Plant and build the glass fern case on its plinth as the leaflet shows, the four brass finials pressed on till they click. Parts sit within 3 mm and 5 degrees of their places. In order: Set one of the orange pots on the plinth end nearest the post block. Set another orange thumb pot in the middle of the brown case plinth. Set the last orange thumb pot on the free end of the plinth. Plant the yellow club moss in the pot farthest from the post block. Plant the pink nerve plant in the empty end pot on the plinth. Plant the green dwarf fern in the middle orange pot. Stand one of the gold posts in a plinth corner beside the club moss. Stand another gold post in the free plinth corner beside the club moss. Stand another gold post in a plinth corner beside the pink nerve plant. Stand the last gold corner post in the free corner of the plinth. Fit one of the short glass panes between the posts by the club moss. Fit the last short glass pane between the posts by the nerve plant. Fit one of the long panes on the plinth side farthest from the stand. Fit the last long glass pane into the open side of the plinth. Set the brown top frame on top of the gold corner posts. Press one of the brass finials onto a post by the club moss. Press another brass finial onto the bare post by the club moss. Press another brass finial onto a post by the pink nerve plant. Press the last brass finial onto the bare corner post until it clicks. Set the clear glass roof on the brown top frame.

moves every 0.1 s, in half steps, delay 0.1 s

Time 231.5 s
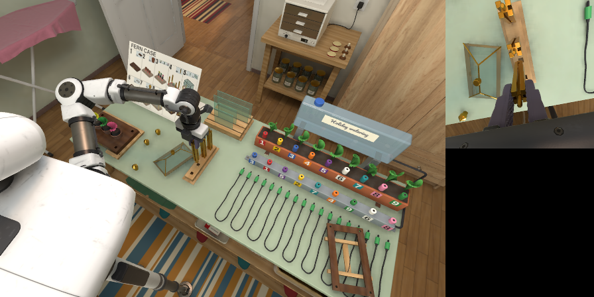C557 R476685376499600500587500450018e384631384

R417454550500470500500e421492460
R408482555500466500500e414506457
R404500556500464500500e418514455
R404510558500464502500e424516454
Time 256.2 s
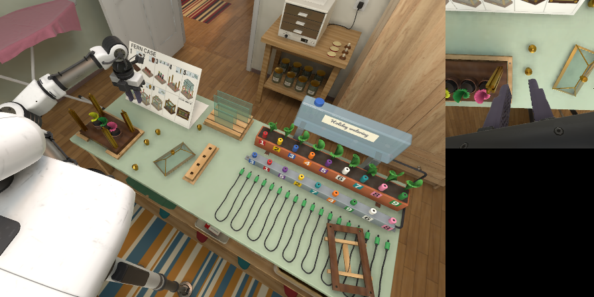C557 R423677423499600500598501481027e355636367

R588514506500462500500e553484540
R588514504500462500500e557486539
R590514504500464500500e559490539
R590512506502464498500e563488536
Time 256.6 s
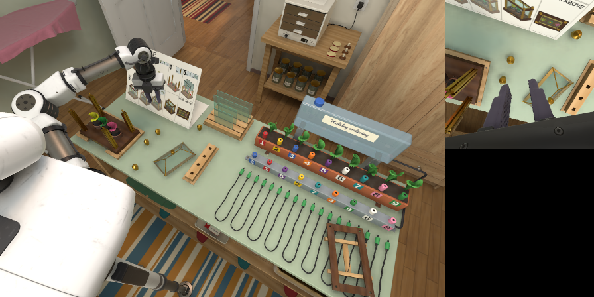C557 R440679424499600499600501505027e367632376

R588512506502464498500e564490534
R588512506500464500500e568492534
R588512506500464500500e569510537
R588514506502462500500e569526539
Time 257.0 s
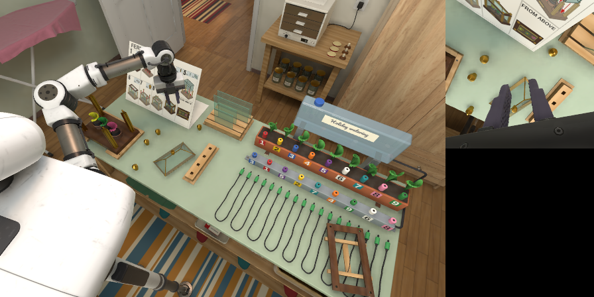C557 R459682425499600499595501532027e382632383

R588514504502462500500e572520533
R588514504500464500500e575506524
R588512504500464498500e578500520
R588512506500464498500e580500515
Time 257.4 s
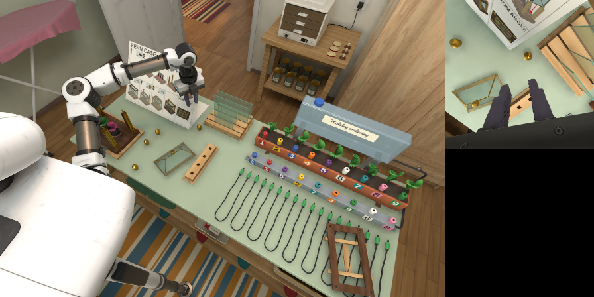C557 R478685426499600500583501556027e398634389

R588514506502464500500
R588514506502464500500
R588514504500464500500
R578512504500468500500e579506501
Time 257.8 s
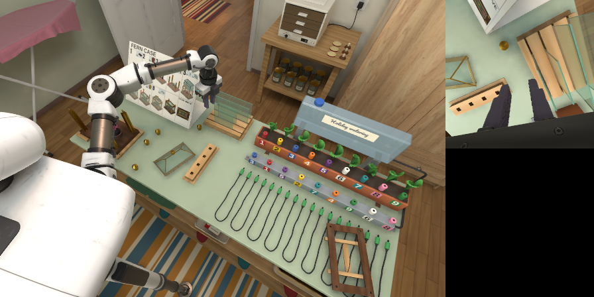C557 R499688428499600500562501578027e416636392

R563508504502474500500e564502498
R541504503502482498500e540502498
R518502501
hold
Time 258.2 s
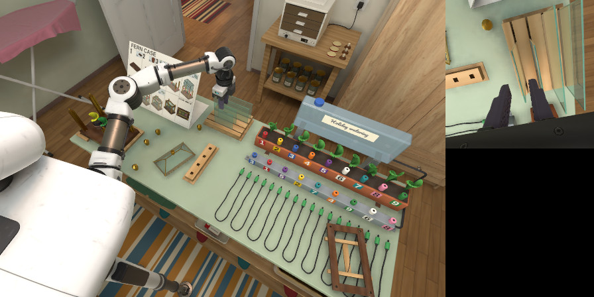C557 R508689428500600500551500586027e426637391

hold
hold
R500514500500500500497
R498530500
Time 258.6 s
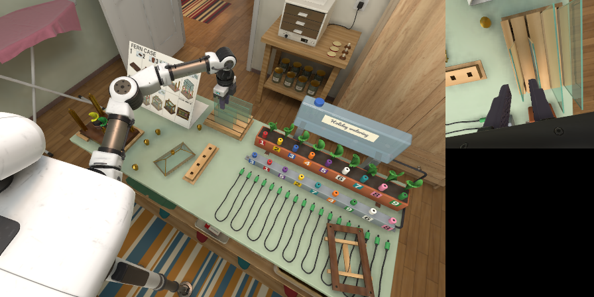C557 R508690428500600500551500586027e426637391

R498550498
R498558500
R500550500e499520506
R500534500e498508502
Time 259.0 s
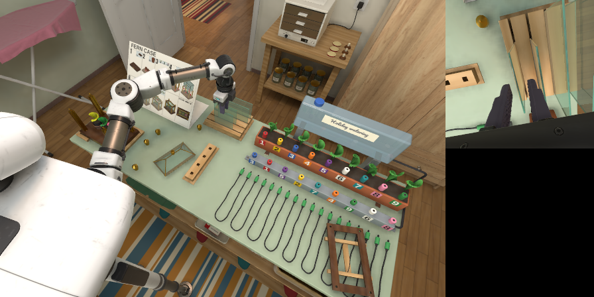C557 R508700428500600500551500586024e424642393

R500516500e500504502
hold
hold
hold
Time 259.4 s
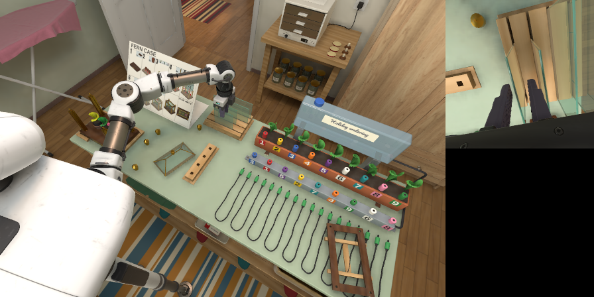C557 R508703428500600500551500586024e424643393

R500500500500500500476
hold
hold
hold
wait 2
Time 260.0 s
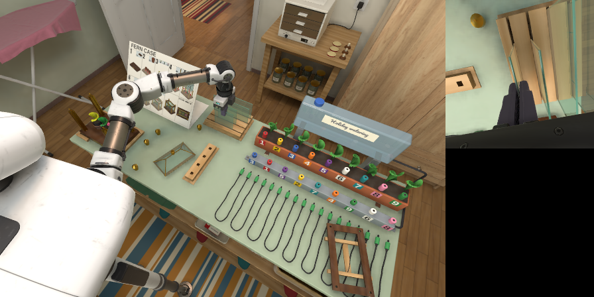C557 R508703428500600500551500586002e424643393

R500482500
R500448500
R496416499
R488398500500498500500e499450484
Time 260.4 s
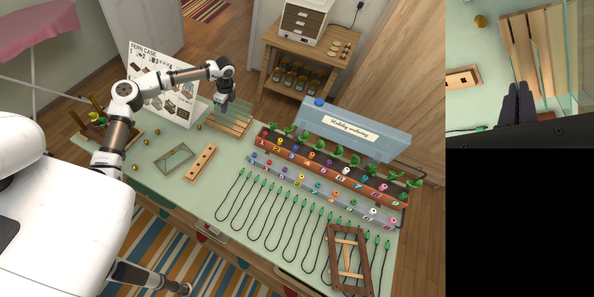C557 R508693428500600500551500586002e425639392

R464406502500490500500e477448485
R432426503500480500500e445454489
R406450505500474500500e419464489
R393464505498470500500e408486493
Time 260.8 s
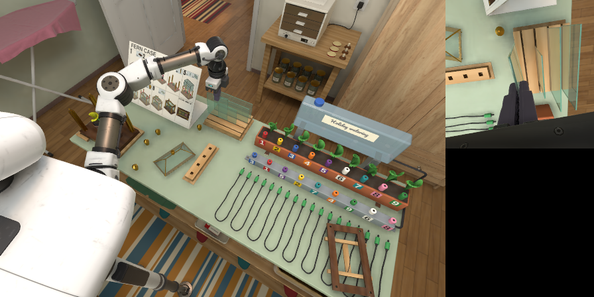C557 R492676429500600501537499593002e414629389

R391472505498470500500e406502493
R391476505500470500500e409498486
R391476505500470502500e413486476
R391474505500470502500e418482471
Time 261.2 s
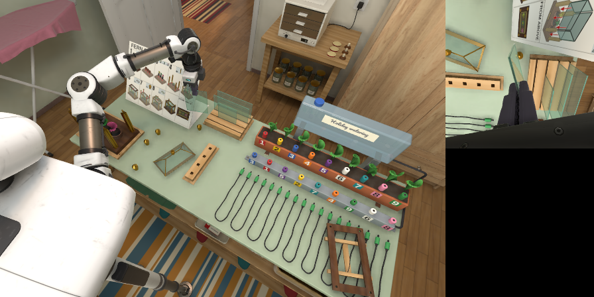C557 R472672430500600501518499598002e394628386

R391474505498470500500e420484466
R390474508498470500500e423486462
R391474505500470500500e429486459
R391474505500468500500e434486456
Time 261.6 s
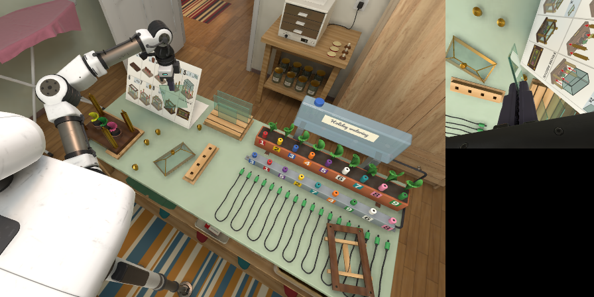C557 R448666431500600500496500600002e377625378

R391474505500468500500e438488455
R391474505500470500500e444488456
R391476505500470502500e448488456
R391476505500470502500e454490457
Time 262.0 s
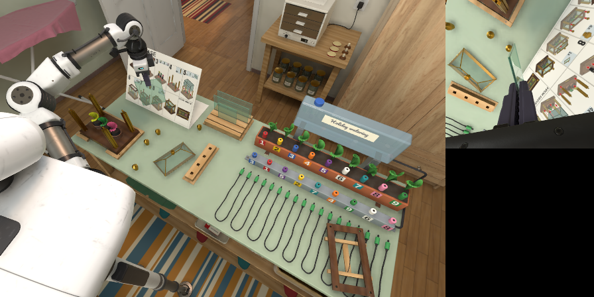C557 R425661432500600500473500596002e365622368

R390478508498470500500e459494458
R390482508500470500500e461496460
R389488506500468500500e463498459
R389494506500468500500
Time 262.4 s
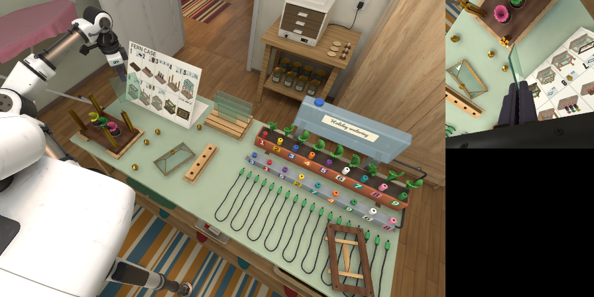C557 R399657434500600500449500586002e356622359

R388496506500470500500e464524476
R388498506500470502500e466526479
R388498506500468502500e474514478
R389496506500468500500e480504479
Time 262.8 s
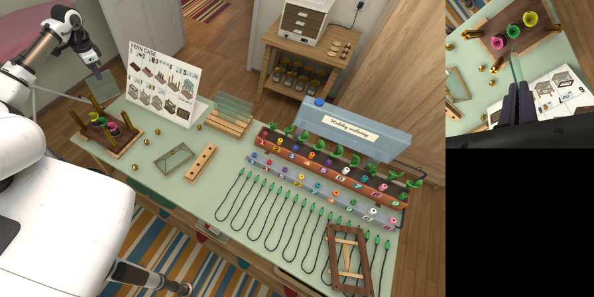C557 R375656435500600500431500572002e349626353

R389498506500470500500e485504482
R388502506500470500500e488504486
R400508506500472502500
R422514505500478502500
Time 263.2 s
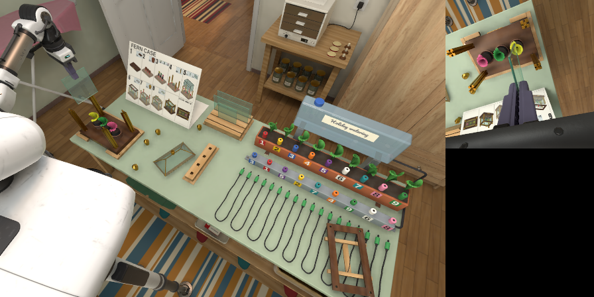C557 R355657436500600500418500558002e346627350

R452516502500486502500
R480508501500494500500
R496500501500498500500
hold
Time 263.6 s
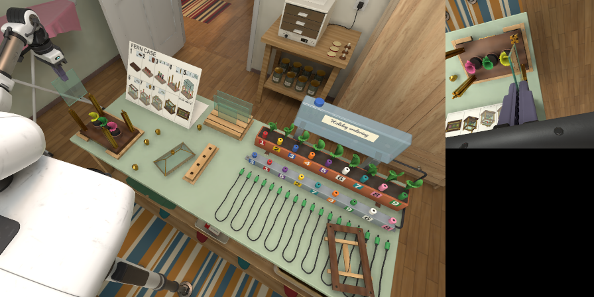C557 R348659436500600500415500552002e345629350

hold
R500504500
R502512500
R500520500
R500526500
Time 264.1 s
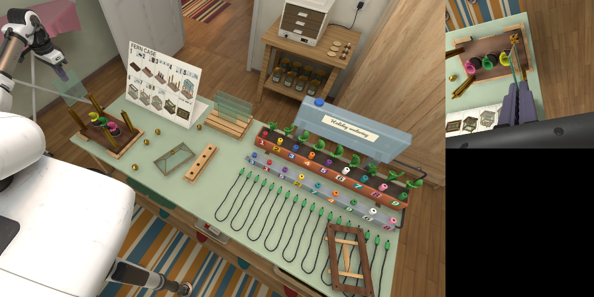C557 R348661436500600500415500552002e344630350

R500528500e493508493
R500528498e493506493
R500516500
hold
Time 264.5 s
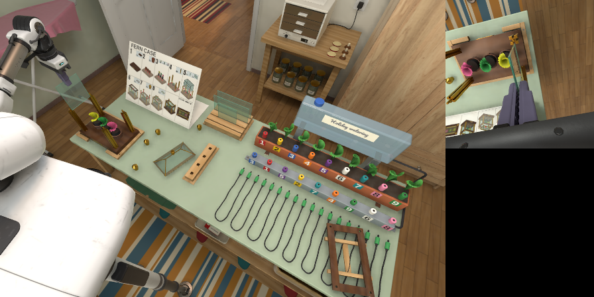C557 R348665436500600501415499552002e343631348

hold
hold
R500500498
R500490500
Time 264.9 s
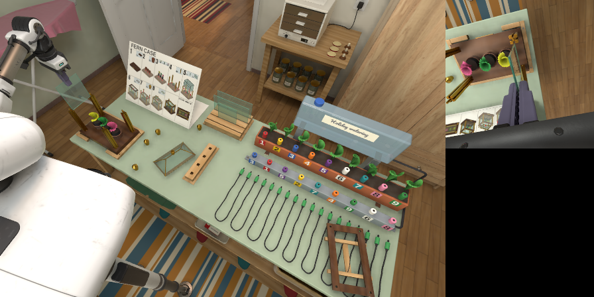C557 R348665436500600501415500552002e343631348

R502488500
hold
hold
hold
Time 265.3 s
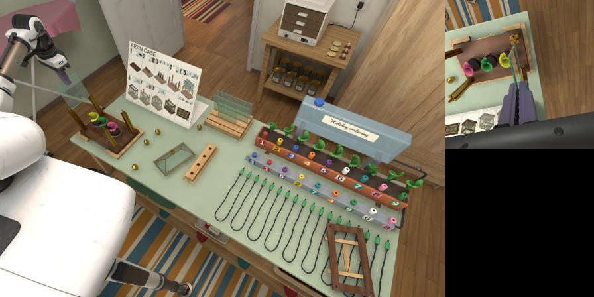C557 R349664436500600500415500552002e344630349

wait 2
R498500500
R498502500
R498512500
R500520500
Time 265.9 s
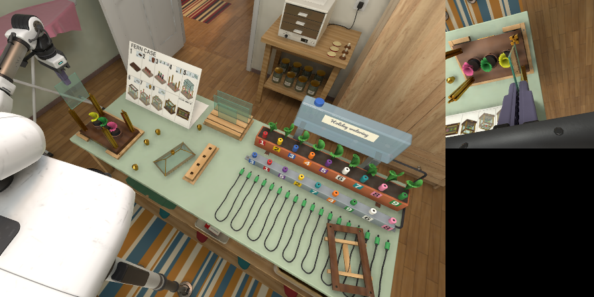C557 R348664436500600500415500552002e343631349

R500514500
hold
hold
R500518500
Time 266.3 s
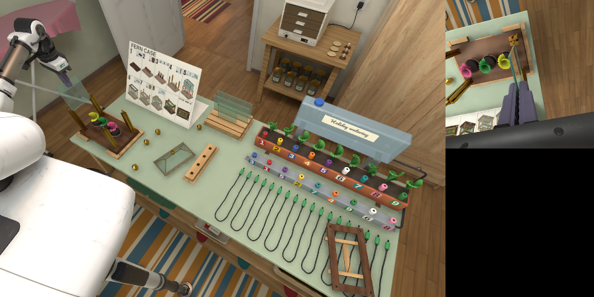C557 R348667436500600500415500552002e343632349

R500534500
R500528500
hold
hold
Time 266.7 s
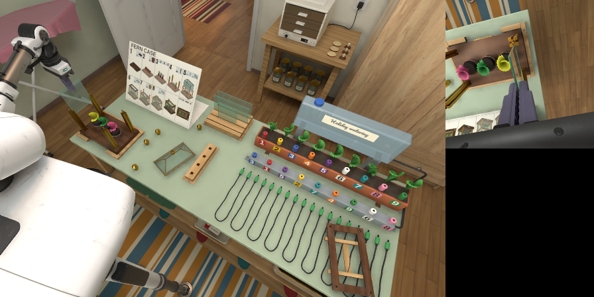C557 R348672436500600500415500552002e341635348

hold
R500530500e495506495
R500560500e489518492
R498572500
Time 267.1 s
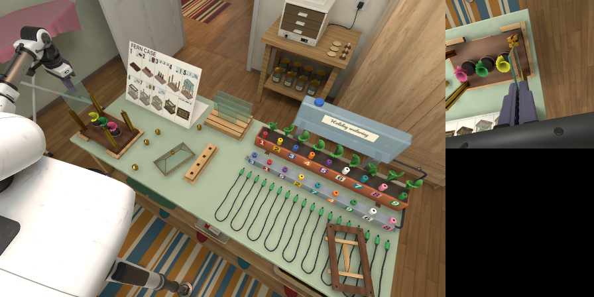C557 R348680436499600500415500552002e340636347

R500572500
R500572500
R500570500
R500552500e491524497
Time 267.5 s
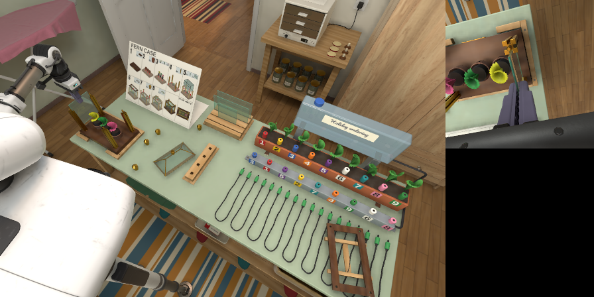C557 R348695436500600500415500552002e337645347

R500534500e495512497
R500516500e500500498
Re500500498
hold
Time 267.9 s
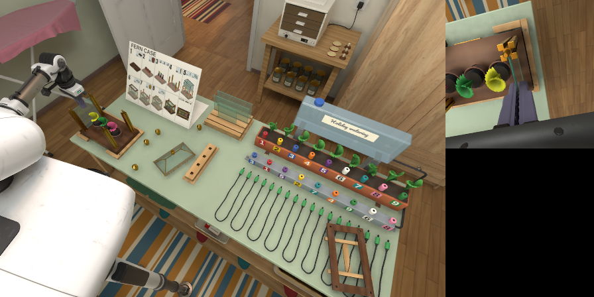C557 R348698436500600500415500552002e337646346

hold
R500502500500500500522
hold
hold
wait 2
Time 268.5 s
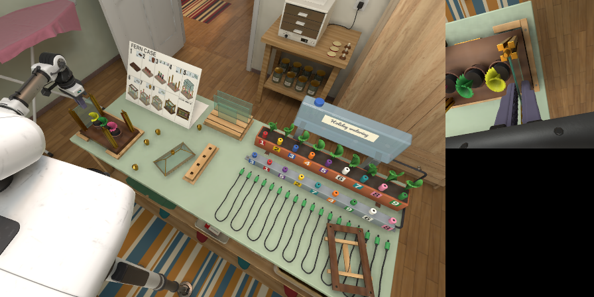C557 R348698436500600500415500552024e337646346

hold
R502494500
R508468499500502500500
R518440499500504500500
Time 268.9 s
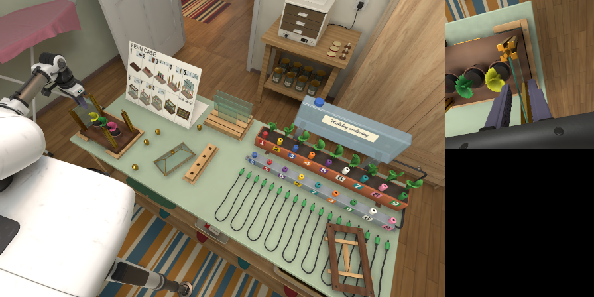C557 R349695436500600500415500553024e337645346

R543428501500512500500
R567434501500518500500e518464513
R587458500500524500500e519472517
R601482500500528500500e518488521
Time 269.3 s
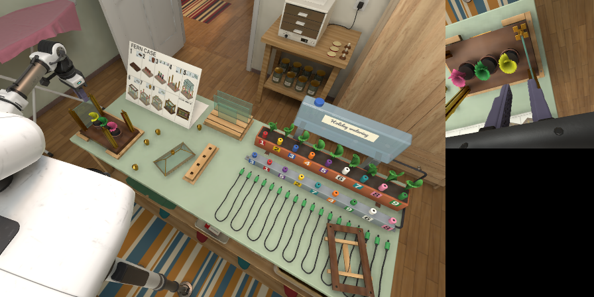C557 R362682436499600500422499562024e340638349

R607498499500530500500e519496527
R609500500500530500500e524494535
R607500499500528500500e526496536
R607502499500528498500e529498540
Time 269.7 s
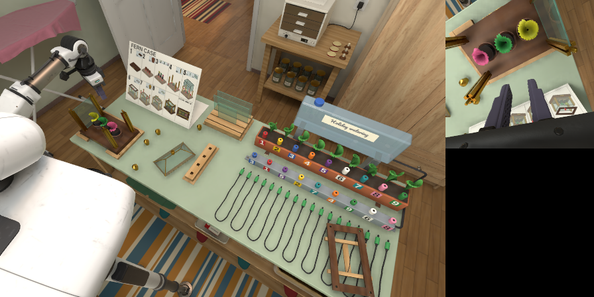C557 R382682436499600500435499576024e345637356

R607502499500530498500e533498541
R608502501500530500500e538498545
R608500501500530500500e542500548
R607500499500528500500e546500547
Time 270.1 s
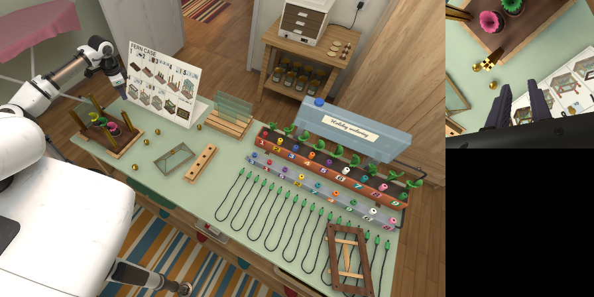C557 R405682436499600500453499588024e353637365

R607502499500528498500e550500547
R607502499500530498500e554500548
R606500501500530500500e560498547
R606502501500528500500e564502546
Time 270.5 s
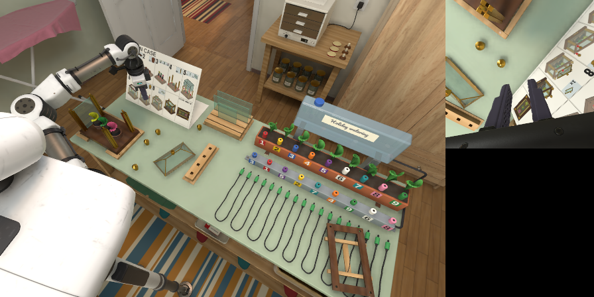C557 R430682436499600500476500597024e364637375

R607500499500528500500e570502545
R607500499500530500500e574502543
R607500499500530500500e577506540
R607502499500528498500e581504536
